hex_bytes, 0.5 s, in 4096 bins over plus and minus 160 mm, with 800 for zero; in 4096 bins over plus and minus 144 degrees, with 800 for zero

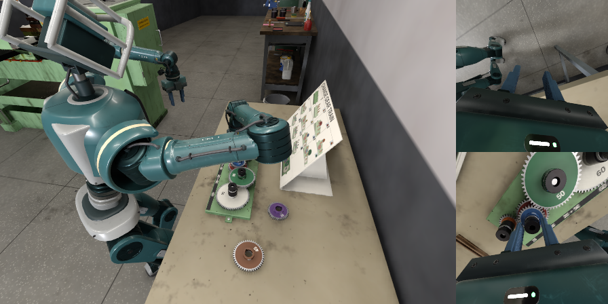R 22 602 664, 0 100 0, -70 0 -71, 35. L -272 555 1032, 0 100 0, 77 0 64, 46. Base. Camera 687, -2 66 75, 100 3 0

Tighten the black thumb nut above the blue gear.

7FB802802801802481AC880080080080080080093D800800800
